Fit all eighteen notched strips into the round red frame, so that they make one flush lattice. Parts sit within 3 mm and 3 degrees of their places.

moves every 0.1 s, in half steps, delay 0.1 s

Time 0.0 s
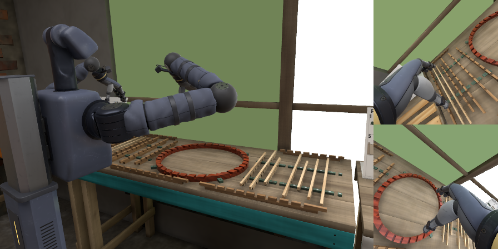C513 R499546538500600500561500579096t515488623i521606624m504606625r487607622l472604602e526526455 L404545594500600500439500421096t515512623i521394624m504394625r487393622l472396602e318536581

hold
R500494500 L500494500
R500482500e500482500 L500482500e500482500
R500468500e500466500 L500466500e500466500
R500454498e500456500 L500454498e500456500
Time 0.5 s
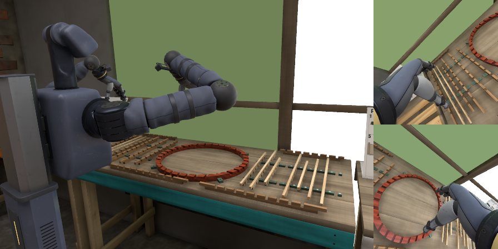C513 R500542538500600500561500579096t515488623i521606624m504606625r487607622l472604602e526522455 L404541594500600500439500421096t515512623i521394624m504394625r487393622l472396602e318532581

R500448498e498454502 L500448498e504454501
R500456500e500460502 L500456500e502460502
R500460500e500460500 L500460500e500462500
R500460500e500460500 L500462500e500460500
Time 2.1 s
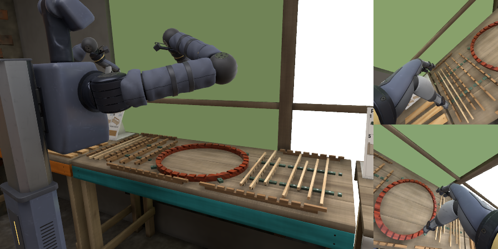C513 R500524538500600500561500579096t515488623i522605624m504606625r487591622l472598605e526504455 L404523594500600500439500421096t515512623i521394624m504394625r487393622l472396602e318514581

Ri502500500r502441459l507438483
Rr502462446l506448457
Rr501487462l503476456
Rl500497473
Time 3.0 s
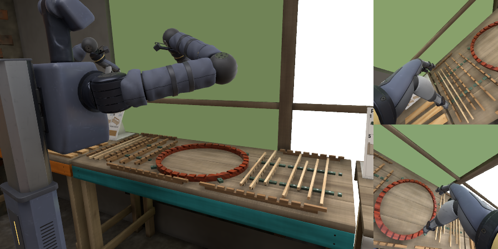C513 R499524538500600500561500579096t515488623i523606624m506606625r490540566l479538561e526504455 L404523594500600500439500421096t515512623i521394624m504394625r488395622l472396602e318514581

Rl500501499 Li502500500r502559458l507562483
Lr502538446l506552457
Lr501513462l503524456
Lr501502484l500502475
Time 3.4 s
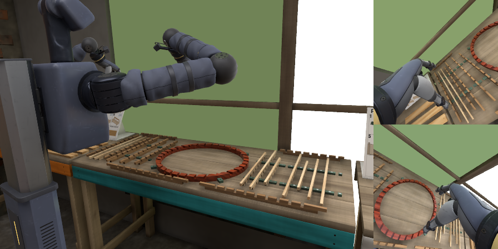C513 R499524538500600500561500579096t515488623i523606624m506606625r490540566l479539559e526504455 L404523594500600500439500421096t515512623i523394624m506394625r489459575l479462577e318514581

Lr501500496l500499491
R503504495t500505501i501492501m500495500 L498504500500504500500t500495501i501508501m500505500l500500496
R513518482t500512501i501485501m500488500 L493520505500516500500t500488501i501515501m500512500r500500499
R527536465500498500500i500486501m500488500 L485542510500528500500t500488501i500514501m500512500
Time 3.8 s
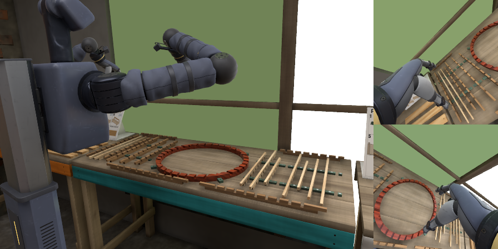C513 R501526536500600500561500579091t515493624i524597626m506601625r490540566l479539559e527505452 L403525595500600500435500424091t515507624i524403626m506399625r490460566l478461560e316515580

R538550447500496500500t500513500i500489500m500488500 L476562514500544500500t500487500i500511500m500512500
R547560436500496500500t500513500i500489500m500488500 L473576518500554500500t500488500i500511500m500512500
R550566433500496500500t500514500i500489500m500488500 L471580521500558498500t500487500i500511500m500512500
R552568433500496500500t500513500i500489500m501488500 L469582521500560498500t500487500i500511500m500512500
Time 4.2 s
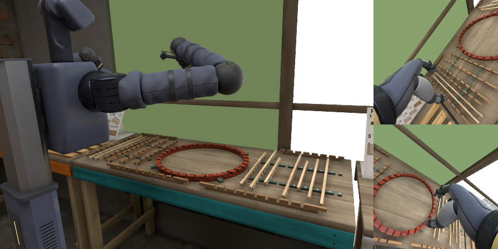C513 R509537525500600500559500581063t515507624i524584626m506587625r490540566l479539559e528514433 L398538598499600500414499449063t515493624i524416626m506413625r490460566l478461560e302518570

R554568433500496500500t500511500i500488500m501488500 L469584523502560500500t500489500i500512500m500512500
R554568433t500510500i500487500m500488500 L469586523502560500500t500490500i500512500m500512500
R552568431500496500500t500509500i500494500m500489500 L469584521500562500500t500491500i500506500m500511500
R552568431t500508500i500495500m500495500 L469584521500562500500t500492500i500505500m500505500
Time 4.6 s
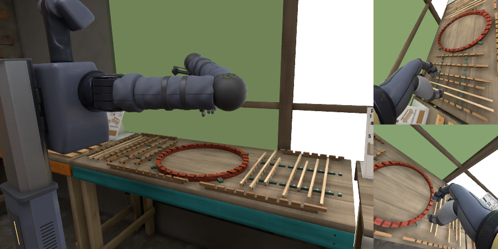C513 R523554508500600500557500582032t515522624i524568626m506570625r490540566l479539559e523519409 L390559603500600499400500499032t515478624i524431626m506430625r490460566l478461560e299519567

R554568433500496500500t500503500m500496500 L469584521502562500500t500497500m500504500
R554568433t500499500i500498500m500499500 L471582523502560500500t500501500m500501500
R552568433500498500500t500504499i499497499m500496499r500500499 L473578520500556500500t500495499i499504499m500504499r500500499l501500499
R552568433500496500500t500502500i500500499m500499500 L476568518502550500500t500499500i500500499m501500500r500499500l501500500e532520525
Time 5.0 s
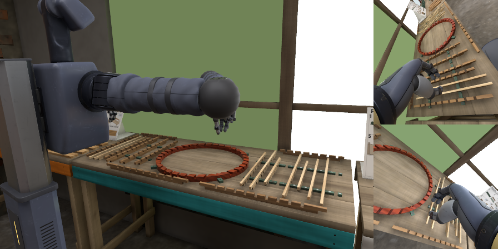C513 R533567495500600500555500584026t515525624i524566626m506567625r490540566l479539559e514517392 L385576607500600500407500538027t515475624i524434626m506433625r490460566l478461560e304525571

R554568433500496500500i500501500 L482554513502540500500t500495499i500502499m500502499r500500499l501500499
R554568433500496500500 L487536510502528500500t500501500i500498500m500499500r500500501l500499500
R552568431 L492520503500514502500
R552568431500496500500e485498480
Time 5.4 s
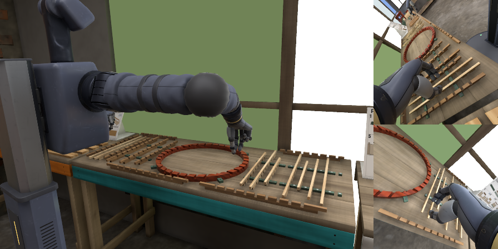C513 R545583480500600500552500585024t515528624i524567625m506566625r491540566l479539559e508514385 L381586610501600500421500561022t515472624i523435625m506434625r490460566l479461559e308527574

R550566433
R551564437502498498500 Ll500501500
R544564443500496498500
R537558454
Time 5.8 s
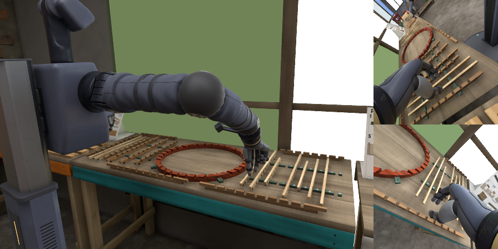C513 R556597466500600501550499586024t515528624i524567626m506566625r491540566l479539559e507515384 L381586610500600500421500561024t515473624i523434625m506434625r490460567l479461560e308528574

R522550472500498500500
R508540489
R502522498
hold
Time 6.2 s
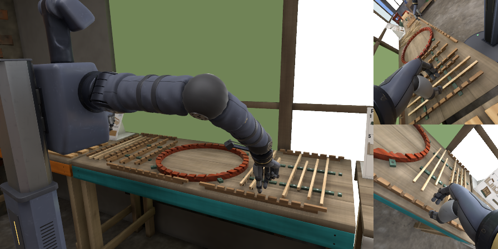C513 R560608461500600500549500587024t515528624i524567626m506566625r491540566l479539559e509516386 L381586610500600500421500561024t515473624i523434625m506434625r490460567l479461560e308528574

hold
hold
hold
R500512500t500505500i500495500m500495500
R500526498
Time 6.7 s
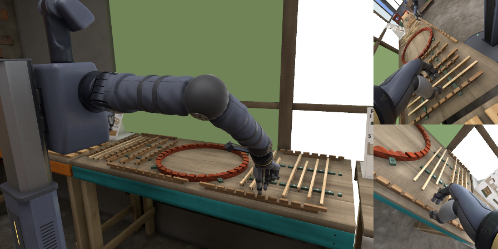C513 R561609461500600500549500587022t515528624i524566626m506565625r491540566l479539559e510517387 L381586610500600500421500561024t515473624i523434625m506434625r490460567l479461560e308528574

R500526498i500494500m500495500
R500518500t500504500i500494500m500494500
R500510500t500504500i500494500m500495500
Rt500504500i500494500m500494500
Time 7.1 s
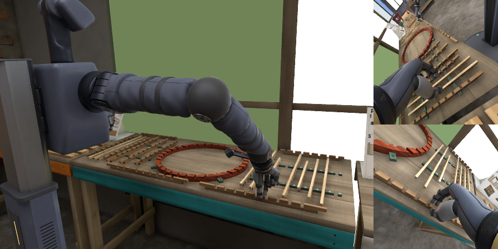C513 R560613460500600500549500587010t515533625i524558626m507558626r491540566l479539559e511518388 L381586610500600500421500561024t515473624i523434625m506434625r490460567l479461560e308528574

Rt500501499i500498499m500499499
Rt500508497i499496498m500496498l500500499
Rt501515495i498494497m499494496r500500497l500500497
Rt502519494i498492497m499492496
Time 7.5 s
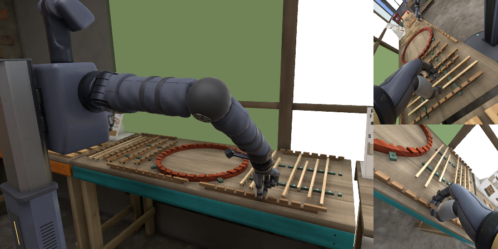C513 R560613460500600500549500587007t515534624i523557625m506557625r491540564l479539558e511518388 L381586610500600500421500561024t515473624i523434625m506434625r490460567l479461560e308528574

Rt502517494r500500497
Rr500500497l501501498
Rl502499498
hold
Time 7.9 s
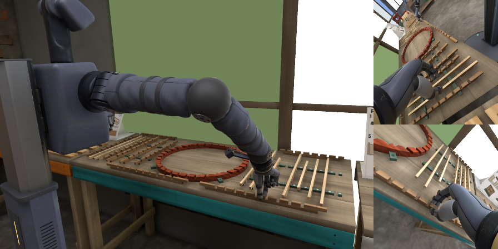C513 R560613460500600500549500587007t515535624i523557625m506557625r491540561l479540555e511518388 L381586610500600500421500561024t515473624i523434625m506434625r490460567l479461560e308528574

hold
hold
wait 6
R500474500
R497448505
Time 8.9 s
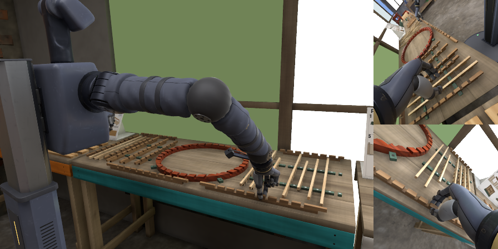C513 R561610461500600500549500587007t515535624i523557625m506557625r491540561l480539555e510517387 L381586610500600500421500561024t515473624i523434625m506434625r490460567l479461560e308528574

R486432525
R472434551
R457458577
R447486599
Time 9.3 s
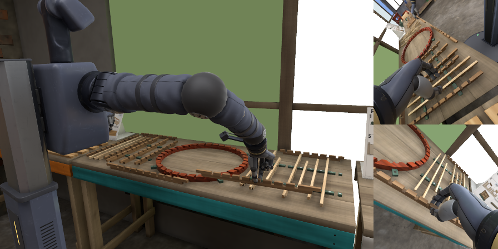C513 R553598474500600500549500587007t515535624i523557625m506557625r491540561l480539555e509516386 L381586610500600500421500561024t515473624i523434625m506434625r490460567l479461560e308528574

R444500606
R444500606
R444500606e543528566
R444498606502502502500
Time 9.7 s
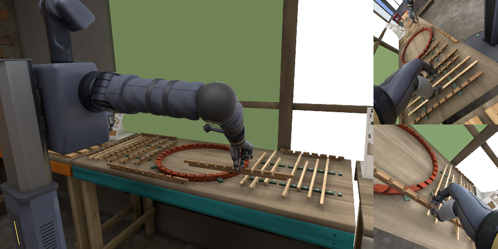C513 R540599497500600500549500587007t515535624i523557625m506557625r491540561l480539555e518522399 L381586610500600500421500561024t515473624i523434625m506434625r490460567l479461560e308527574

R444498608
R442502606
R442500606
R441498604
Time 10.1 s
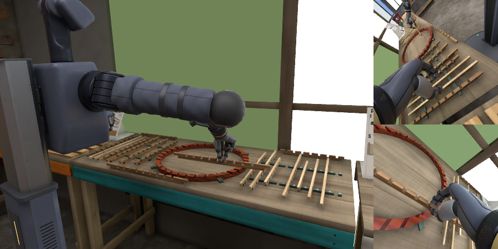C513 R527599521499600501550500587007t515535624i523557625m506557625r491540561l480539555e525530418 L381586610500600500421500561024t515473624i523434625m506434625r490460567l479461560e308527574

R441498604
R443500604e507524608
R448504597500500502500e500520603
R454510584e493522586
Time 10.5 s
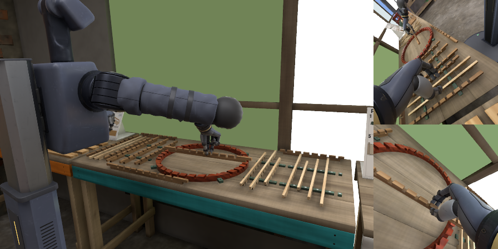C513 R516599541498600501550500587007t515535624i523557625m506557625r491540561l480539555e527536442 L381586610500600500421500561024t515473624i523434625m506434625r490460567l479461560e308527574

R472524551502500500500e491522556
R489532520
R498524502
hold
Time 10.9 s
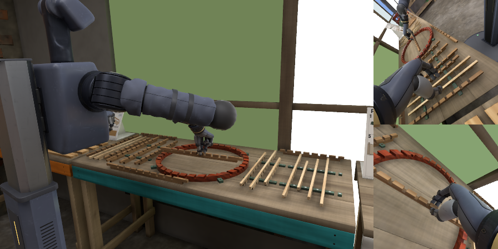C513 R513604548498600501550500587007t515535624i523557625m506557625r491540561l480539555e525540450 L381586610500600500421500561024t515473624i523434625m506434625r490460567l479461560e308527574

hold
hold
hold
R502502498
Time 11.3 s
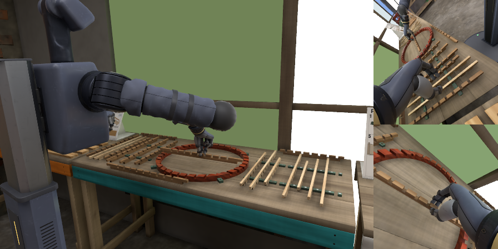C513 R513605548498600501550499587007t515535624i523557625m506557625r491540561l480539555e525540450 L381586610500600500421500561024t515473624i523434625m506434625r490460567l479461560e308527574

R502506498502498500500
R500508498504498499500
R500508500506498499500
R500508500
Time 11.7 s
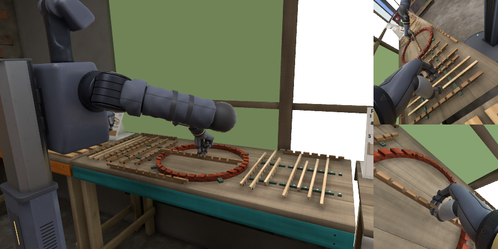C513 R513607548499600504548497587007t515535624i523557625m506557625r491540561l480539555e525541449 L381586610500600500421500561024t515473624i523434625m506434625r490460567l479461560e308527574

R500510500
R500510500
R500510500
R500510498
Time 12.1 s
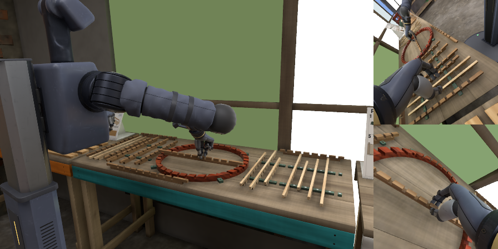C513 R513609548499600504548497587007t515535624i523557625m506557625r491540561l480539555e524542449 L381586610500600500421500561024t515473624i523434625m506434625r490460567l479461560e308527574

R500510498
R500510500
R498510500
R500510500
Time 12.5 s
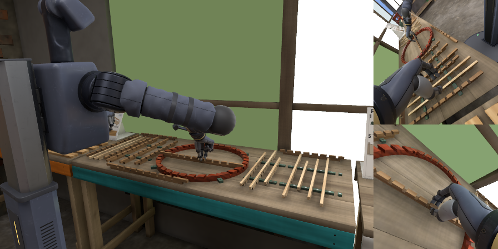C513 R513611548499600504548497588007t515535624i523557625m506557625r491540561l480539555e524543449 L381586610500600500421500561024t515473624i523434625m506434625r490460567l479461560e308527574

R500510500
R500510500
R500510498
hold
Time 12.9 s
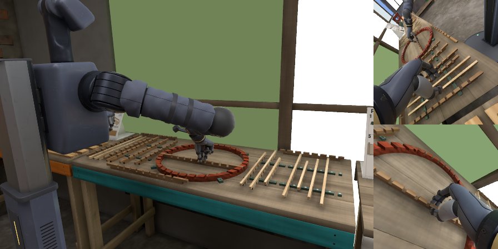C513 R513613548499600504548497588007t515535624i523557625m506557625r491540561l480539555e523545449 L381586610500600500421500561024t515473624i523434625m506434625r490460567l479461560e308527574

hold
R500500500t501512496i499494498m500494497l500499500
Rt500504499i500498499m500498499l500499500
R500498500t500499500i500501500m500501500l500501500
Rt500498500i500502500m500502500l500501500
R500496500t500497500i500503500m500503500
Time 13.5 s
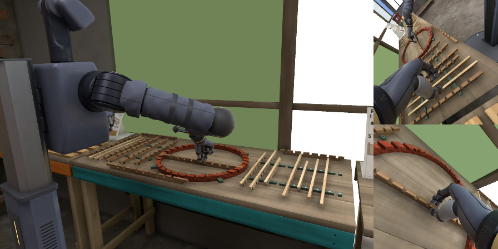C513 R513613548499600504548497587011t515533624i524559626m506558625r491540560l479539555e523545449 L381586610500600500421500561024t515473624i523434625m506434625r490460567l479461560e308527574

R500494498t500496500i500504500m500504500
R499488496t500494500i500507500m500507500r500500502l500500502
R497480496t500497500r499501503
R495464497t500498500r499500504
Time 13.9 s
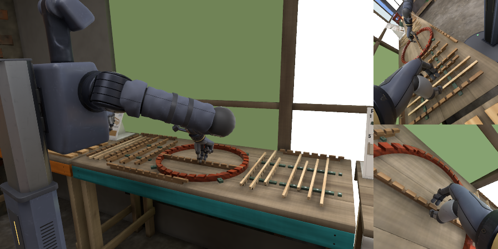C513 R512611547499600505548497587022t515528624i524565625m506565625r491540562l479539556e524544448 L381586610500600500421500561024t515473624i523434625m506434625r490460567l479461560e308527574

R485452492r500500502l500500502
R450460477498500500500r500500502e505484493
R411478463r500500502l500500502e501498496
R394492456498500498500e495514505
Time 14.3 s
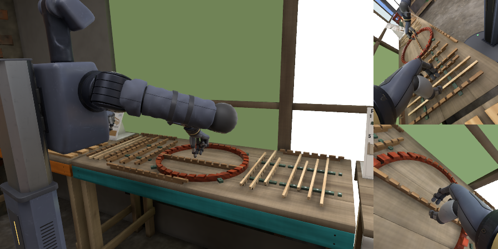C513 R499602541499600504548497587024t515527624i524566625m506566625r490540565l479539559e525541447 L381586610500600500421500561024t515473624i523434625m506434625r490460567l479461560e308527574

R388500455e490524516
R388500455496500501500e488526526
R388500455l500500501e483532535
R387502453496502499500e477542544
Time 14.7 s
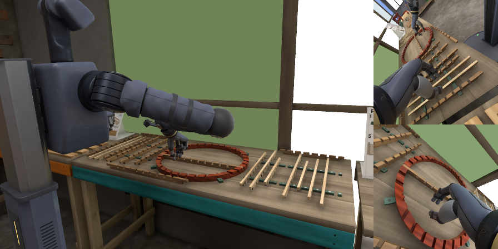C513 R477602532499600502549498587024t515527624i524566625m506566625r490540566l478539559e522547451 L381586610500600500421500561024t515473624i523434625m506434625r490460567l479461560e308527574

R390500454e468548554
R396504457e462548556
R409510464498500500500
R441522475
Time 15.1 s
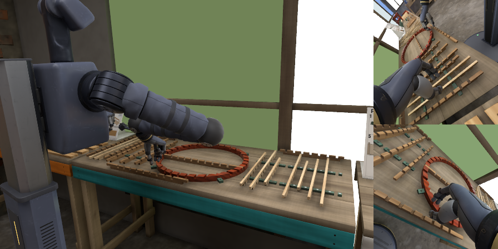C513 R452604522500600501549499587024t515527624i524566625m506566625r490540566l478539560e514558463 L381586610500600500421500561024t515473624i523434625m506434625r490460567l479461560e308527574

R474532488498500500500
R493524495
hold
hold
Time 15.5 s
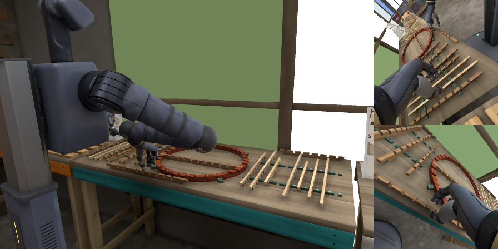C513 R451608521500600500550500587024t515527624i524566625m506566625r490540566l478539560e511562464 L381586610500600500421500561024t515473624i523434625m506434625r490460567l479461560e308527574

hold
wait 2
R500514502t500504500i500495500m500495500
R500526502
R500526500t500504500i500494500m500495500
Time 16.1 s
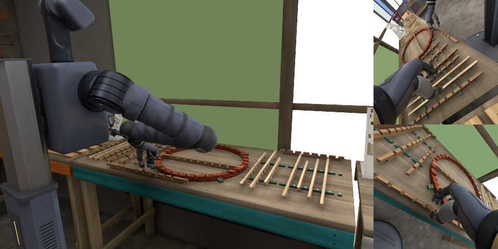C513 R451611521500600500549500587018t515530624i524563626m506563625r490540566l478539560e511563463 L381586610500600500421500561024t515473624i523434625m506434625r490460567l479461560e308527574

R500520500t500504500i500494500m500495500
Ri500494500m500495500
Rt500503500i500494500m500495500
Rt500499500i500499500m500495500
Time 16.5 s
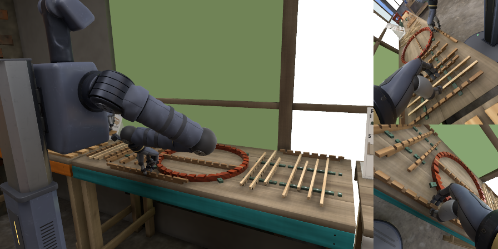C513 R451613521500600500549500587010t515533624i524558626m506558626r490540566l478539560e511564462 L381586610500600500421500561024t515473624i523434625m506434625r490460567l479461560e308527574

Rt500504499i499497499m500499499
Rt501511497i499495498m499497498r500500498l501501498
Rt502518494i498492497m499495496r500500497
Rt502518494m499493496l501501497
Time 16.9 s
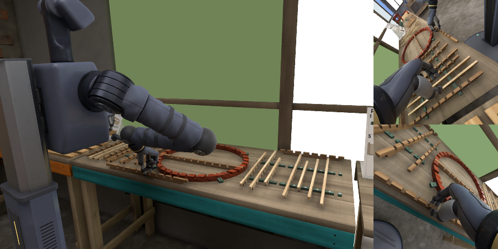C513 R451613521500600500549500587008t515534624i524556626m506557625r490540564l479539558e511564462 L381586610500600500421500561024t515473624i523434625m506434625r490460567l479461560e308527574

Ri498490496m500492496r500500497l501500497
Rl501499498
Rl501499498
Ri498491497
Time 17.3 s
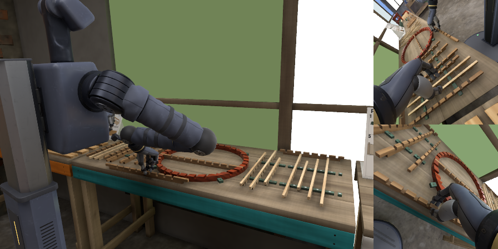C513 R451613521500600500549500587007t515534624i524556625m507556625r490540562l479539555e511564462 L381586610500600500421500561024t515473624i523434625m506434625r490460567l479461560e308527574

Rl501499499
hold
hold
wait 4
R500474500e504486514
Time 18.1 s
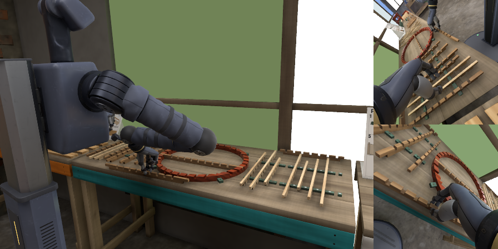C513 R451613521500600500549500587007t515534624i524556626m507556625r490540561l480538555e511564462 L381586610500600500421500561024t515473624i523434625m506434625r490460567l479461560e308527574

R504446501
R526434514
R555436528
R581460542e540442471
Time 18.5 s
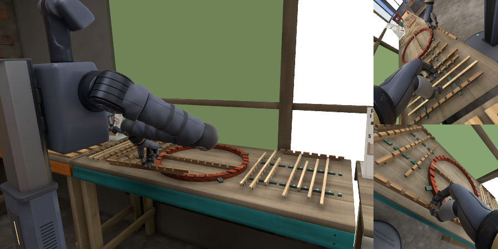C513 R455602524500600500549500587007t515534624i524556626m507556625r490540561l480538555e515556463 L381586610500600500421500561024t515473624i523434625m506434625r490460567l479461560e308527574

R601486553e540446457
R610498556e531456455
R610500556e524464462
R610498558502500502500e518468473
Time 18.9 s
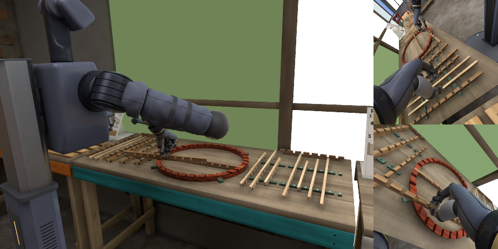C513 R477599535500600500549500587007t515534624i524556626m507556625r490540561l480538555e522546454 L381586610500600500421500561024t515473624i523434625m506434625r490460567l479461560e308527574

R610500556e512474484
R610500556e507478495
R608500556e505482505
R601502551e502488512
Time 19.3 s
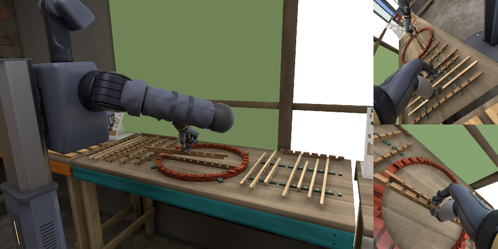C513 R504599549499600500549500587007t515534624i524556626m507556625r490540561l480538555e524540453 L381586610500600500421500561024t515473624i523434625m506434625r490460567l479461560e308527574

R588508545502500502500e499494516
R553524528
R522536511
R504528501
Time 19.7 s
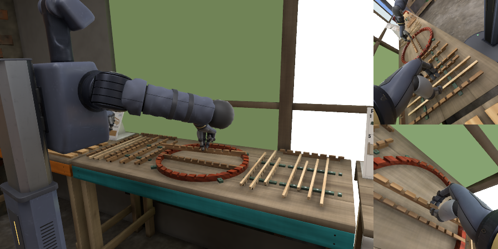C513 R517603556498600501549500587007t515534624i524556626m507556625r490540561l480538555e523541456 L381586610500600500421500561024t515473624i523434625m506434625r490460567l479461560e308527574

hold
hold
hold
hold
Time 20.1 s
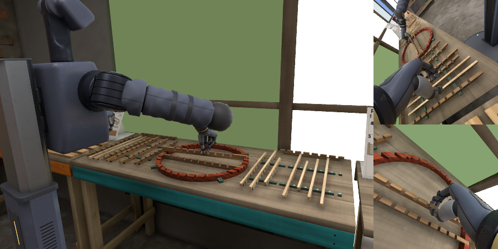C513 R517605556498600501549500587007t515534624i524556626m507556625r490540561l480538555e523542456 L381586610500600500421500561024t515473624i523434625m506434625r490460567l479461560e308527574

R500504500502502500500
R500506500
R500506500504504501500
R502506500506504501500
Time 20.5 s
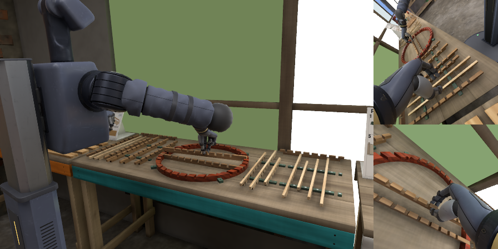C513 R517606556498600502550499586007t515534624i524556626m507556625r490540561l480538555e523543456 L381586610500600500421500561024t515473624i523434625m506434625r490460567l479461560e308527574

R502508498
R500510500
R500512500
R500510500
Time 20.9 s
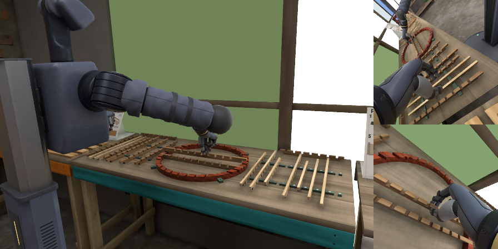C513 R518608556498600505552497586007t515534624i524556626m507556625r490540561l480538555e522544455 L381586610500600500421500561024t515473624i523434625m506434625r490460567l479461560e308527574

R500510500
R500510498
R500510498
R500510500
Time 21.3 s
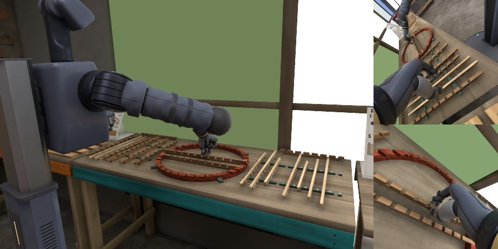C513 R518610556498600505552497586007t515534624i524556626m507556625r490540561l480538555e522545455 L381586610500600500421500561024t515473624i523434625m506434625r490460567l479461560e308527574

R498510500
R500510500
R500510500
R500510500
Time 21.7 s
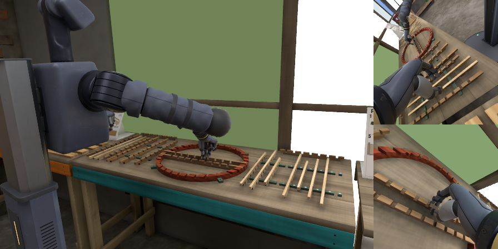C513 R517613556498600505552497586007t515534624i524556626m507556625r490540561l480538555e522547456 L381586610500600500421500561024t515473624i523434625m506434625r490460567l479461560e308527574

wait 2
Rt502513496i499493497m499494497l499500500
Rt500504499i500498499m500498499l499500500
Rt500499500i500501500m500501500l501500500
R500498498t500498500i499502500m500502500l501500500
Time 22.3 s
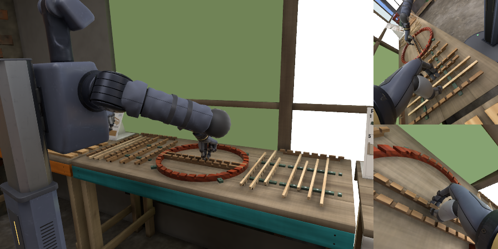C513 R517613556498600505552497586008t515533624i524556626m507557625r490540561l479538555e521547456 L381586610500600500421500561024t515473624i523434625m506434625r490460567l479461560e308527574

R500496498t500497500i500503500m500503500
R500494500t500496500i500504500m500504500
R500486498t500494500i500509500m500507500r500500502l500500501
R497478496t500497500i500507500l500501503
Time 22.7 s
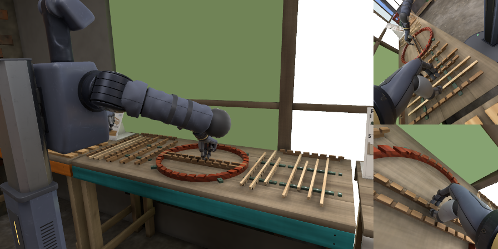C513 R517612556498600505552497586018t515529624i524562626m507562625r490540562l479538555e522546455 L381586610500600500421500561024t515473624i523434625m506434625r490460567l479461560e308527574

R495466497r500500502
R488456504500494500500r500500502l500501503e510474500
R465462520498474500500m500501500r500500502
R436476532498452500500r500500502
